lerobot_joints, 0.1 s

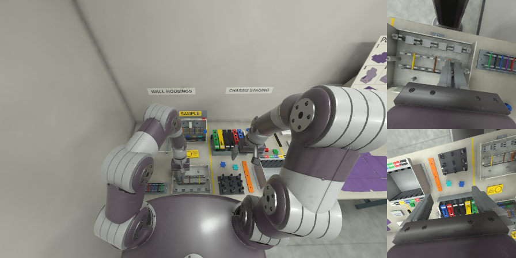R joints 11 3 18 128 0 31 -11, 321 -239 255, 0 0 -100, 0 100 0, 94. L joints -20 39 38 93 16 34 6, 289 65 63, -42 -1 -91, -2 100 0, 9. Torso joints 796. Base. Head 0 52. Camera 18 -2 846, 62 0 -78, 0 -100 0
{"right_j1.pos": 10.7, "right_j2.pos": 2.6, "right_j3.pos": 18.4, "right_j4.pos": 128.3, "right_j5.pos": -0.1, "right_j6.pos": 30.7, "right_j7.pos": -10.6, "right_grip.pos": 100, "left_j1.pos": -20.5, "left_j2.pos": 38.8, "left_j3.pos": 37.9, "left_j4.pos": 93.2, "left_j5.pos": 16.2, "left_j6.pos": 34.4, "left_j7.pos": 6.3, "left_grip.pos": 10, "t1.pos": 796.4, "forward.pos": 0.0, "left.pos": 0.0, "turn_left.pos": 0.0, "pan.pos": -0.1, "tilt.pos": 51.5}

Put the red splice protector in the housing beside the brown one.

{"right_j1.pos": 10.6, "right_j2.pos": 2.6, "right_j3.pos": 18.3, "right_j4.pos": 128.3, "right_j5.pos": -0.1, "right_j6.pos": 30.7, "right_j7.pos": -10.5, "right_grip.pos": 100, "left_j1.pos": -16.0, "left_j2.pos": 33.5, "left_j3.pos": 38.4, "left_j4.pos": 98.2, "left_j5.pos": 12.9, "left_j6.pos": 34.6, "left_j7.pos": 5.0, "left_grip.pos": 10, "t1.pos": 796.3, "forward.pos": -0.1, "left.pos": 0.1, "turn_left.pos": 0.0, "pan.pos": -0.1, "tilt.pos": 51.5}
